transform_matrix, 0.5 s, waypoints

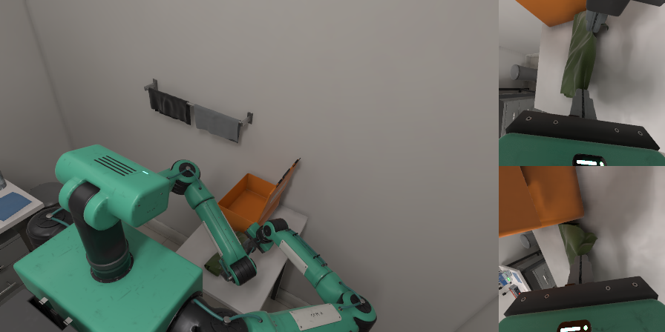R 567 -75 68, 4 52 -85, -6 -85 -52, 2. L 432 -67 69, 38 47 -80, -7 -85 -53, 2. Base. Camera -138 -368 1063, 72 33 -61, 49 -87 10
right matrix: 0.997 -0.061 0.045 0.567 -0.076 -0.852 0.518 -0.075 0.006 -0.520 -0.854 0.068; gripper: 0.002
left matrix: 0.923 -0.066 0.380 0.432 -0.252 -0.848 0.466 -0.067 0.292 -0.525 -0.799 0.069; gripper: 0.002
base: 0.000 0.000 0.000

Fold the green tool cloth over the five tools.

right matrix: 0.997 -0.060 0.047 0.567 -0.076 -0.814 0.576 -0.081 0.004 -0.578 -0.816 0.054; gripper: 0.003
left matrix: 0.920 -0.068 0.386 0.432 -0.276 -0.812 0.514 -0.072 0.279 -0.579 -0.766 0.056; gripper: 0.003
